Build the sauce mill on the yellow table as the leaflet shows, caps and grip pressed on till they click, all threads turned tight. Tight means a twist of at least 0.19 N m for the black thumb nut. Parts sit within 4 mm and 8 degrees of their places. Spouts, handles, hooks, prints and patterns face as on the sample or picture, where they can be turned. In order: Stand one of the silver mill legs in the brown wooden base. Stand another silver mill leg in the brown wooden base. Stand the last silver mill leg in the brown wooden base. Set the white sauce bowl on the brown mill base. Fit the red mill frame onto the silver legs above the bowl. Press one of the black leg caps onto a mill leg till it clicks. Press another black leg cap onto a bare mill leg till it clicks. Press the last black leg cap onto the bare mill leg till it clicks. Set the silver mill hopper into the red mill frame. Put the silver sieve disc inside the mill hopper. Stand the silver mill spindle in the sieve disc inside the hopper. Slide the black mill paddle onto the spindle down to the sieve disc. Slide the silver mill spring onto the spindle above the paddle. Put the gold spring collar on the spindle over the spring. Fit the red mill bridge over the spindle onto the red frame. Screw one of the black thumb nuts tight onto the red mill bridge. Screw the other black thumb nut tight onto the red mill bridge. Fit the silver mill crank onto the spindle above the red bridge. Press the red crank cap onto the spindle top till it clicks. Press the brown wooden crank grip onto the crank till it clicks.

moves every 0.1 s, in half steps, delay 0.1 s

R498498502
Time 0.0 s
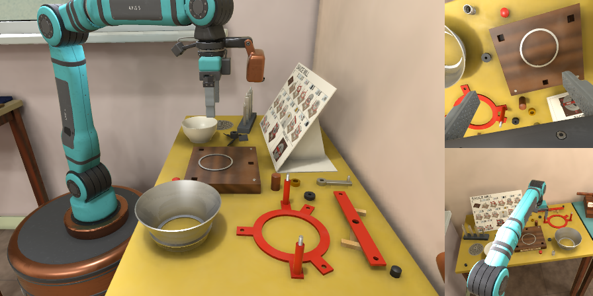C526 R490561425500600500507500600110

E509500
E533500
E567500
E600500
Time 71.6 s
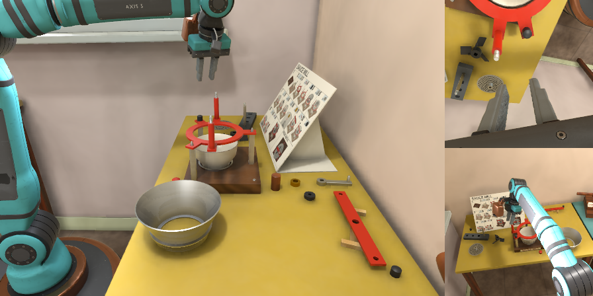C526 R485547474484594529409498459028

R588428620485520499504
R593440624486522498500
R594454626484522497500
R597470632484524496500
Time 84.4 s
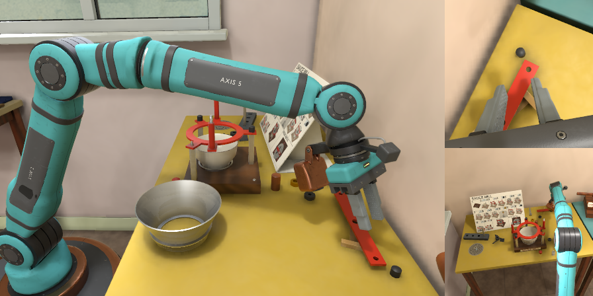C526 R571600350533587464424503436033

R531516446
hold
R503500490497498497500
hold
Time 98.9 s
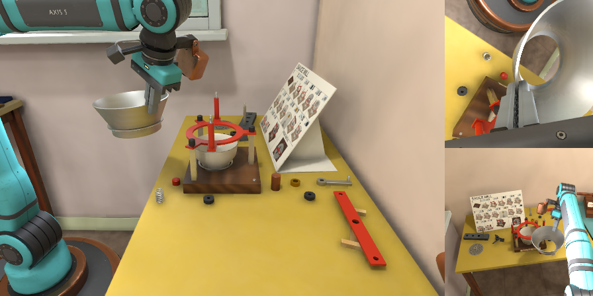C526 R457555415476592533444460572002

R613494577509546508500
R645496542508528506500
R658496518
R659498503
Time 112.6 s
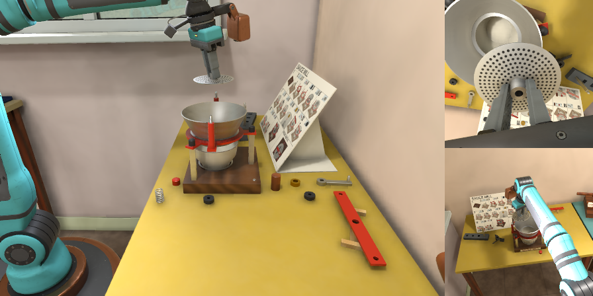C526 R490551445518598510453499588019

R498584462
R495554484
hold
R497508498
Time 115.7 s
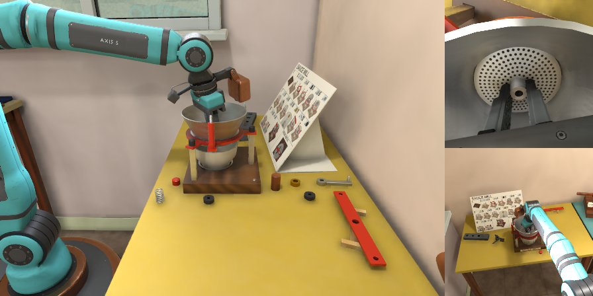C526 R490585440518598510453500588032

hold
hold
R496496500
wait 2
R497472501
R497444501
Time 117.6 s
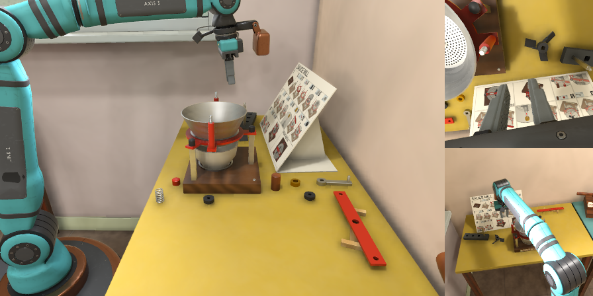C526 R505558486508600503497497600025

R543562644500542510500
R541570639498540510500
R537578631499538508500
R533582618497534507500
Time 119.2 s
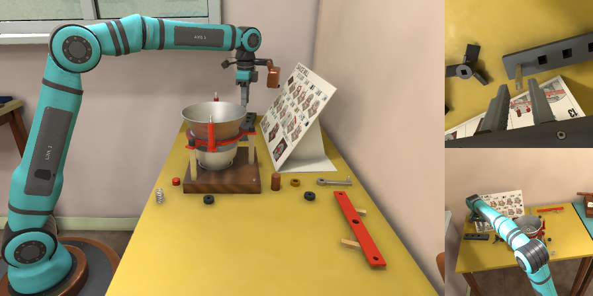C526 R516591521499600500527500596025

R496550499
R498528499
hold
R498502499
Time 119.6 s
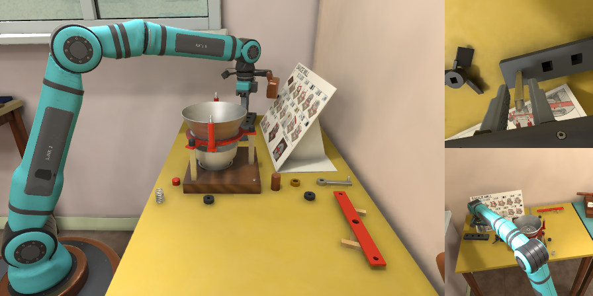C526 R516598521499600500527500596025

hold
R498498501500500500474
hold
hold
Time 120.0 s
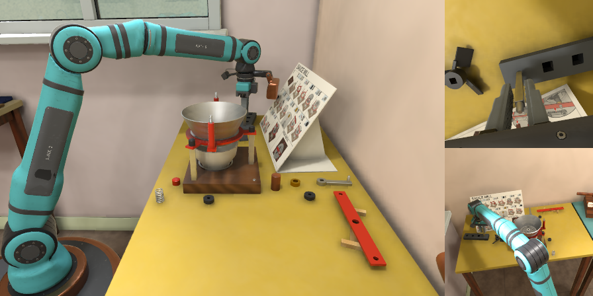C526 R516598521499600500527500596009

hold
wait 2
R498474499
R495448497
R491412482499498498500
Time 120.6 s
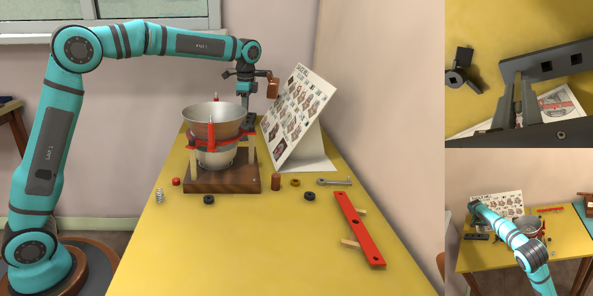C526 R516595521499600500527500596008

R483388461499496498500
R476376436500494500500
R472372418500494500500
R467370405500492500500
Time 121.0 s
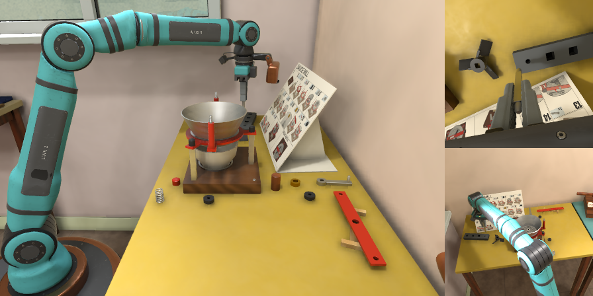C526 R513575511500600500524500597008

R465372400500492500500
R462374394500492500500
R461378392500492500500
R459384386500490500500
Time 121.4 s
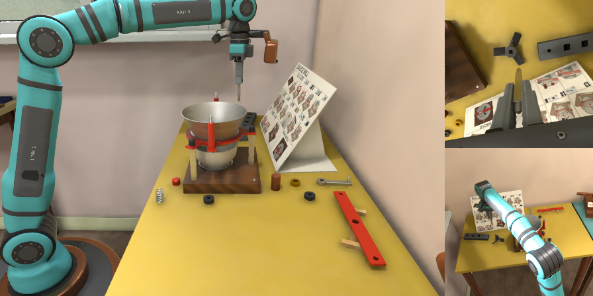C526 R508557496500600500520500598008

R457392380498490500500
R455406370498490500500
R452420362498488500500
R448444354500488500500
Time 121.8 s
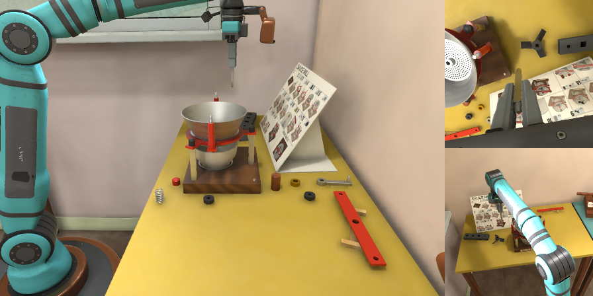C526 R501541473500600500513500599008

R446466350500488500500
R447496349500488500500
R450526357498488500500
R457566379498490500500
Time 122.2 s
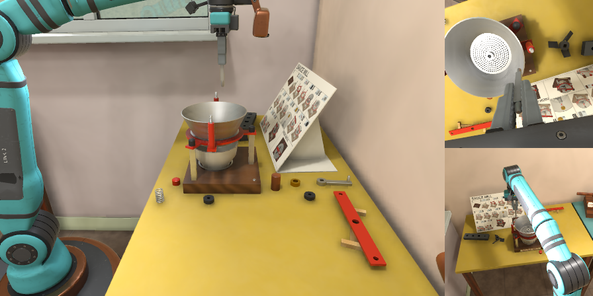C526 R493541450500600501507499600008

R465594406498492500500
R478598441
R486584469
R493552486
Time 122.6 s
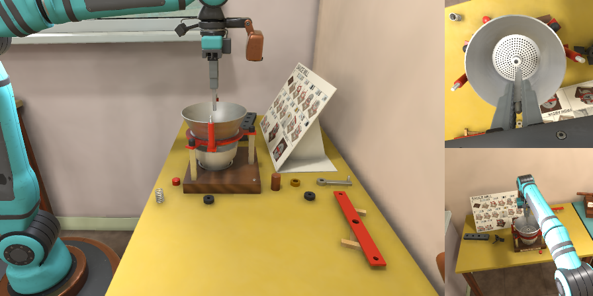C526 R490556440499600500504500600008

hold
hold
hold
hold
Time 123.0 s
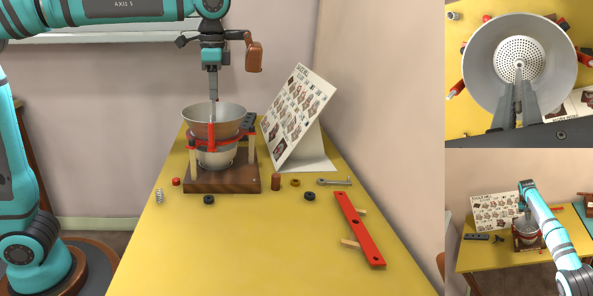C526 R490558440499600500504500600008

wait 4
R496514500
R498528500
R498540500
R498540500
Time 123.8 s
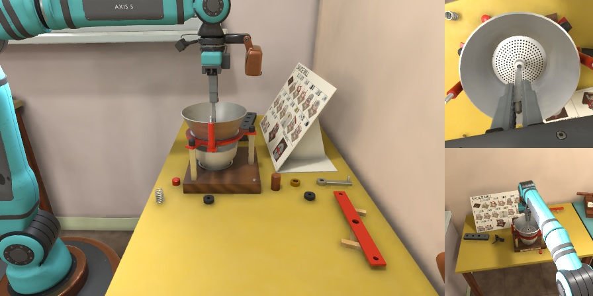C526 R490563440499600500504500600008

R496534500
R496526500
hold
hold
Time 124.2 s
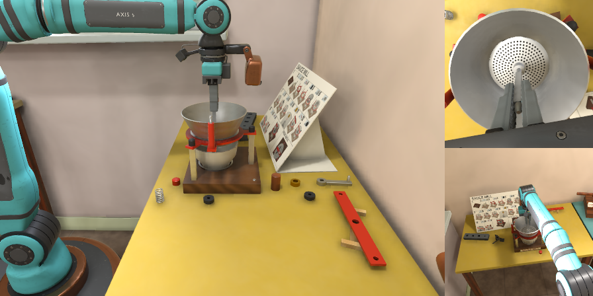C526 R490567440499600500504500600008

hold
hold
R498504500
R498510500
R498516500
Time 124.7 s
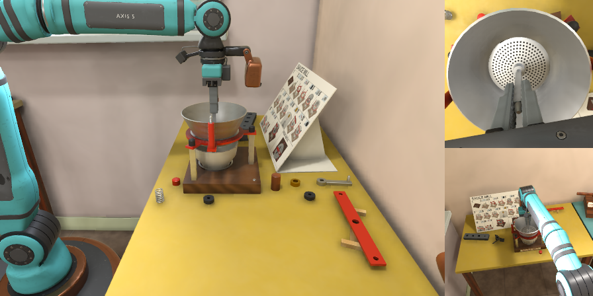C526 R490569440499600500504500600008

R498516498
hold
R496504498
hold
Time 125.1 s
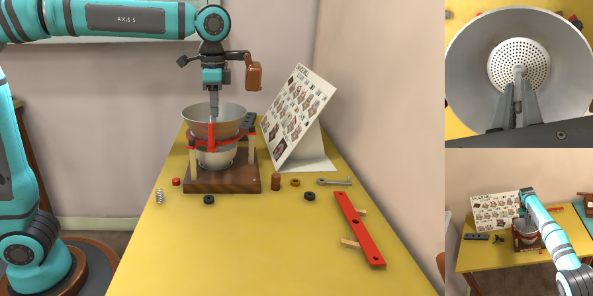C526 R490570440499600500504500600008

hold
R498500500
R498500500498500500513
hold
hold
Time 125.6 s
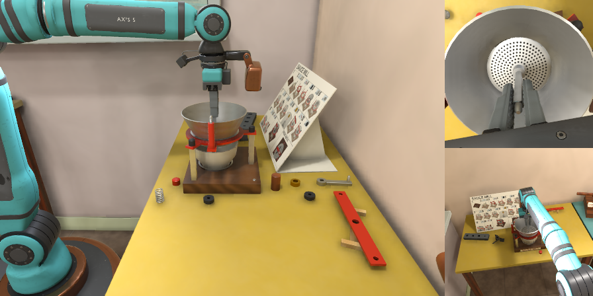C526 R490570440499600499504501600021

hold
hold
hold
hold
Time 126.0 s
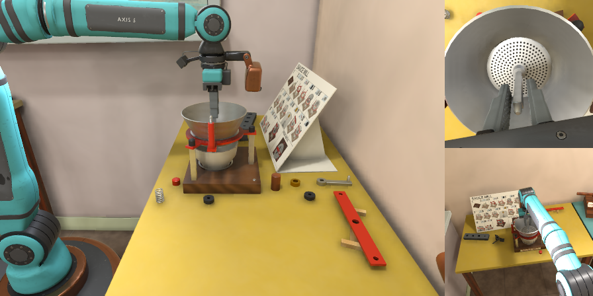C526 R490570440499600499504501600021

R496470498
R498442502
R501408516
R507390538
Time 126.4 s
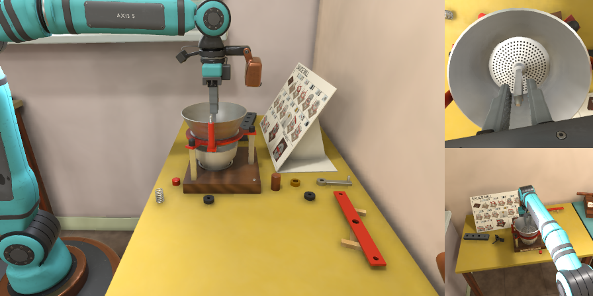C526 R490563440500600499504501600021

R519402577502502500500
R528428613502502500524
R536464643502504500500
R537492654
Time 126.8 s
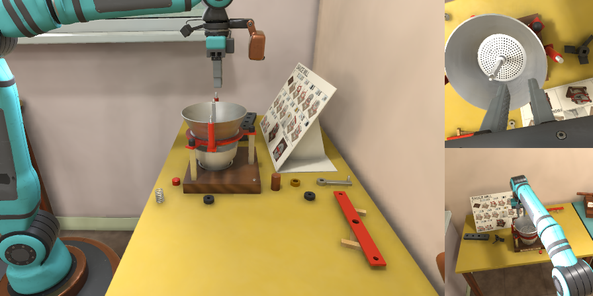C526 R495551459500600499505501600045

R538522656500504500500
R536548650
R534576640
R530596626502502500500
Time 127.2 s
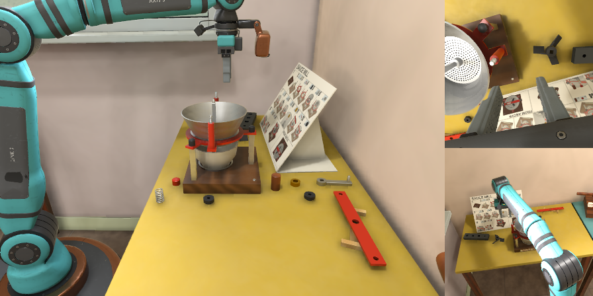C526 R501559482499600499506501600045

R525618605
R518634583502502500500
R510646555
R504646532
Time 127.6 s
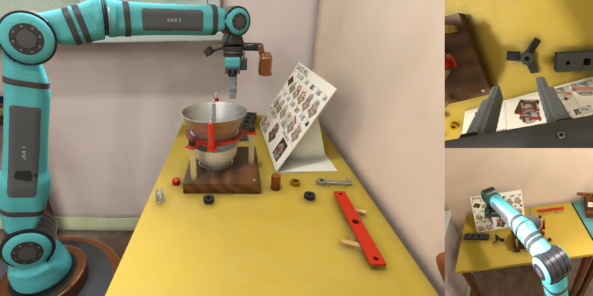C526 R505581496499600499507501600045

R501624514
R498594504
R496556500
R496528500
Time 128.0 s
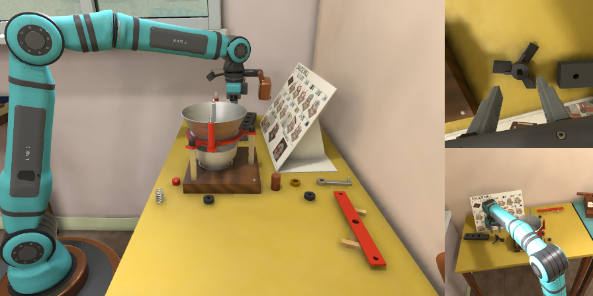C526 R505596497499600500508500600045

hold
hold
hold
hold
R498526500500502498500
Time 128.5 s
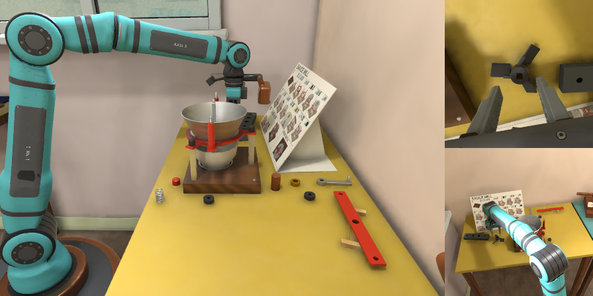C526 R505597497499600500508500600045

R500554500
R500568500
R500562500
R498540500
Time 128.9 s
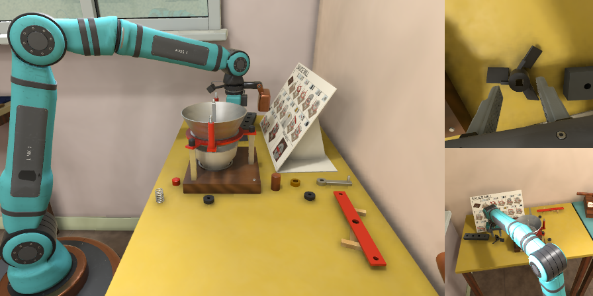C526 R505606497500600500508500600045

hold
hold
hold
R498498498500500500460
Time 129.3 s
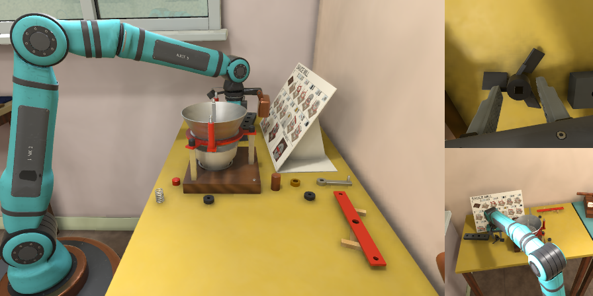C526 R505609497500600500508500600045

R498498498500500500460
R498498498500500500461
hold
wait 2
R498474500
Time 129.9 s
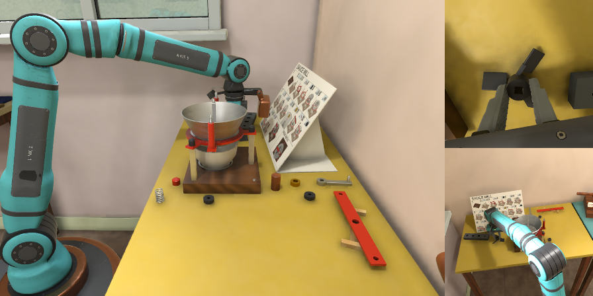C526 R505609497500600500508500600028

R498446500
R498404500
R496374500
R496354500
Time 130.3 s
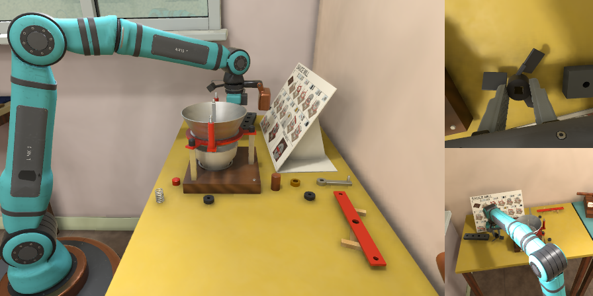C526 R505597497500600500508500600028

R498342498
R496338494
R495338488500498500500
R489342471500496500500
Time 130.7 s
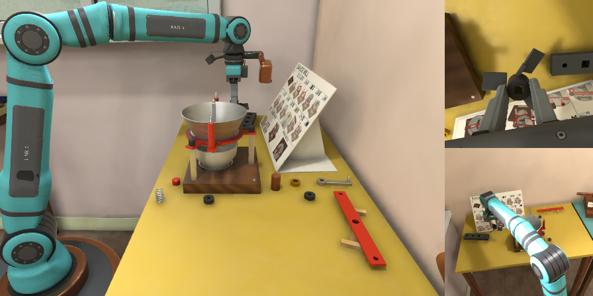C526 R505569496500600500508500600028

R484348451500492500500
R476366422500488500500
R467386398500484500500
R462416376500482500500
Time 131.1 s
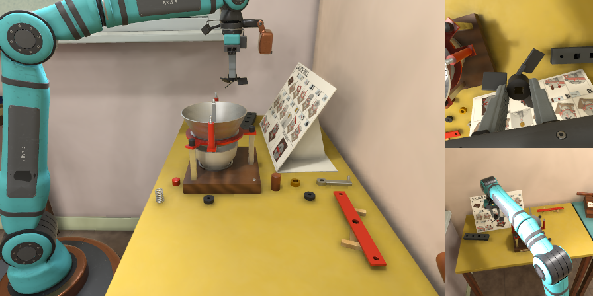C526 R502548484500600500501500600028

R458440359500478500500
R456468350500478500500
R455490347498476500500
R456508351498478500500
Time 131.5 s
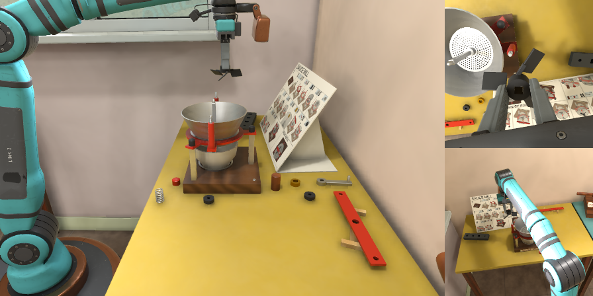C526 R495543460500600501489499599028

R457520361498478500500
R465522384498482500500
R471520412498486500500
R482512446
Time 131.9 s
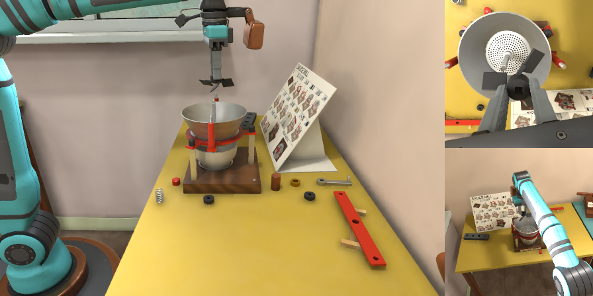C526 R490547442500600500479500598028

hold
hold
hold
R498498500
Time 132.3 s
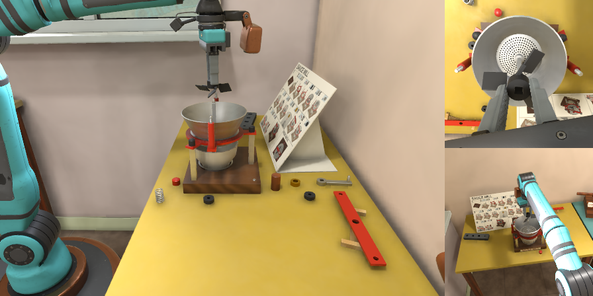C526 R489547440500600500478500598028

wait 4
R498516500
R498534500502500500500
R498546500
R498544500
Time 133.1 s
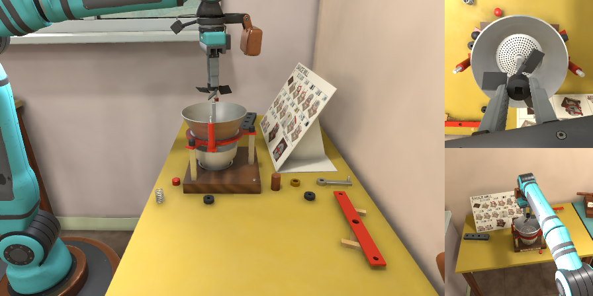C526 R490552440500600500478500598028

R496538499
R496530499
R496526499
R498520500
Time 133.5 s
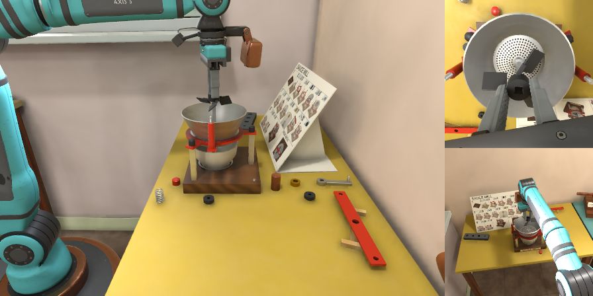C526 R490558440500600500478500598028

R498514500
hold
hold
hold
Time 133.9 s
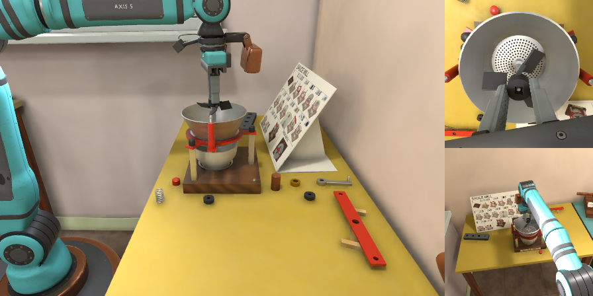C526 R490560440500600500478500598028

hold
R496512499
R496528499
R496542499
R498548500
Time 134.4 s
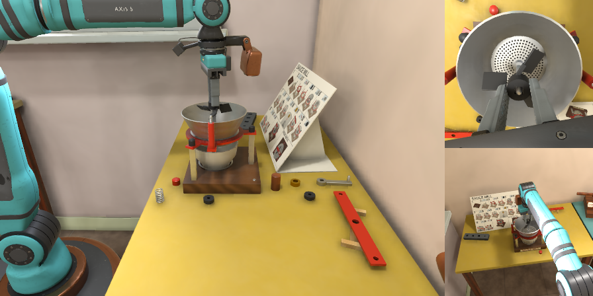C526 R490565440500600500478500598028

R498550500
R498550500
R498550500
R496548499
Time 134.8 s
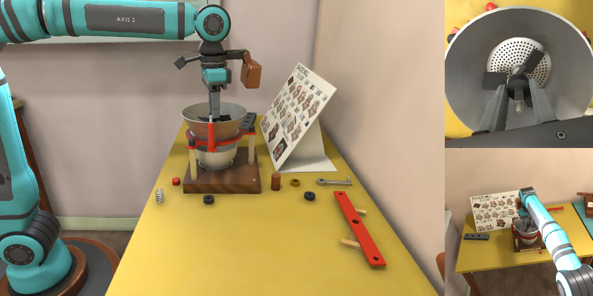C526 R490572440500600500478500598028

R496544499
R496536499
R498522500
hold
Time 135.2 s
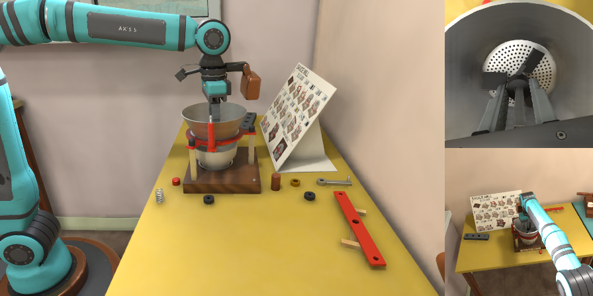C526 R490579440500600500478500598028

hold
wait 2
R498500500500500498513
hold
hold
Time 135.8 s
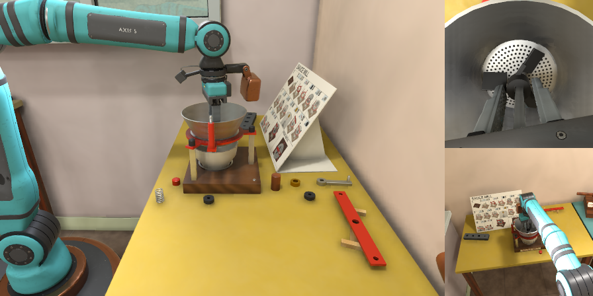C526 R490579440500600500478500598041

hold
hold
hold
R496470499
R496440499
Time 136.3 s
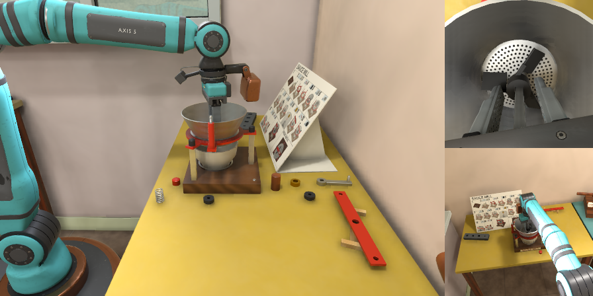C526 R490577440500600500478500598041

R493400496500502500500
R486372489500506500500
R466364468500520500500
R443374443500536500500
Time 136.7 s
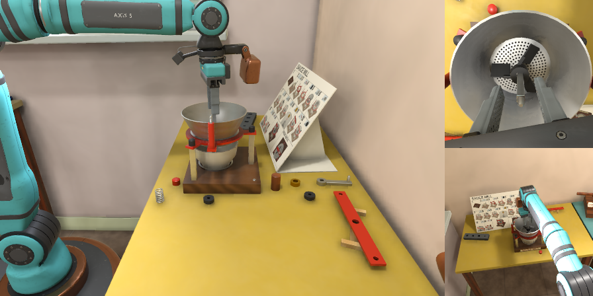C526 R487559437501600500484500599041

R416414417500552502500
R396462399500564502496
R390512392500568502500
R392552394498568500500
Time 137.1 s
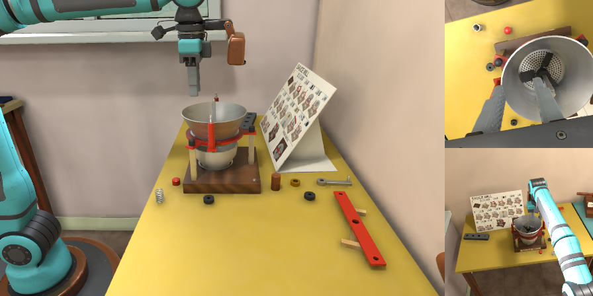C526 R472553422500600501518499598037

R402586402498562500500
R412610414498556500500
R428630429498544501500
R443644446498534501500
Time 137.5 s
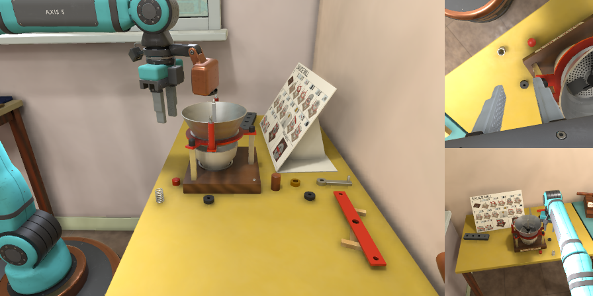C526 R459570408500600501546499589037

R462654463498522501500
R477652479
R487628489500506500500
R492598495
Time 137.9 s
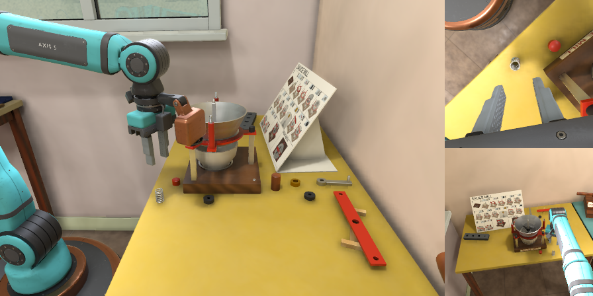C526 R455593405499600500553500585037

R496558498
R497528499
hold
hold
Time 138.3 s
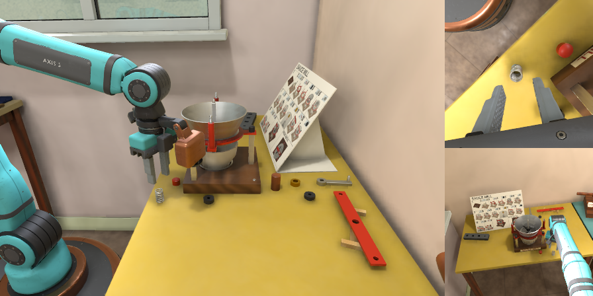C526 R455599405500600500553500585037

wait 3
R499498498
hold
hold
R493528497
R491556496
R491572496498500501500
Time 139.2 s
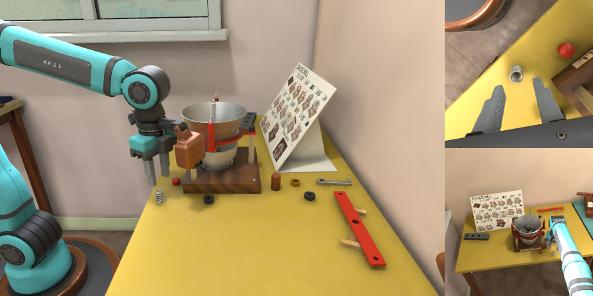C526 R455603404500600500553500585037

R493564497
R496542498
hold
R497506499
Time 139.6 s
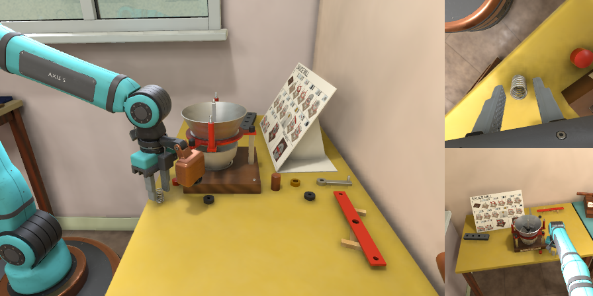C526 R454611404499600500553501585037

hold
R497498499499500498463
hold
hold
